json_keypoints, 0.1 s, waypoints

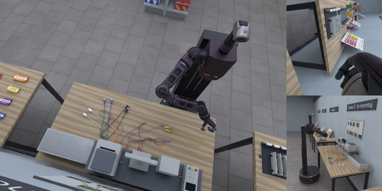R 472 56 1084, 68 4 -73, -4 100 2, 20, tips 13 17 91, 14 62 91, 6 37 62, -8 34 55, -18 33 50. Base. Camera 848 -377 2210, -43 -4 -90, -22 97 6
{"arm": {"points": [390.2, 51.0, 1171.5, 472.4, 35.7, 1083.2, 471.0, 75.4, 1084.0], "thumb": [13.4, 16.9, 90.6], "index": [13.8, 61.7, 91.5], "middle": [5.6, 36.9, 62.1], "ring": [-8.4, 33.9, 55.4], "little": [-18.0, 33.1, 49.6]}, "base": [0.0, 0.0, 0.000]}

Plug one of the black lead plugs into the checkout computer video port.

{"arm": {"points": [388.0, 32.7, 1159.3, 442.7, 29.4, 1050.6, 442.3, 68.5, 1056.5], "thumb": [14.2, 17.3, 90.3], "index": [13.4, 61.4, 91.8], "middle": [5.6, 36.9, 62.2], "ring": [-8.4, 33.9, 55.5], "little": [-18.3, 32.7, 49.2]}, "base": [0.0, 0.6, 0.000]}
